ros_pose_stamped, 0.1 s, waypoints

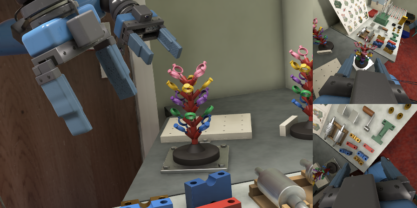R 433 -205 213, 34 1 -94, -46 -87 -18, 94. L 493 184 220, 51 -66 -56, -79 -61 0, 63. Base. Camera 548 -781 350, -8 97 -24, 99 5 -11
right_pose: {position: {x: 0.4327, y: -0.2050, z: 0.2129}, orientation: {x: -0.952, y: 0.253, z: -0.166, w: 0.051}}
right_gripper: {position: 0.0940}
left_pose: {position: {x: 0.4933, y: 0.1843, z: 0.2202}, orientation: {x: 0.792, y: -0.389, z: 0.422, w: 0.206}}
left_gripper: {position: 0.0631}
base: {forward: 0.0000, left: 0.0000, turn_left: 0.000}

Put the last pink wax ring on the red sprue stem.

right_pose: {position: {x: 0.4328, y: -0.2051, z: 0.2128}, orientation: {x: -0.952, y: 0.253, z: -0.166, w: 0.051}}
left_pose: {position: {x: 0.4803, y: 0.2014, z: 0.2230}, orientation: {x: 0.830, y: -0.406, z: 0.344, w: 0.168}}
left_gripper: {position: 0.0940}
base: {forward: 0.0001, left: -0.0005, turn_left: 0.000}
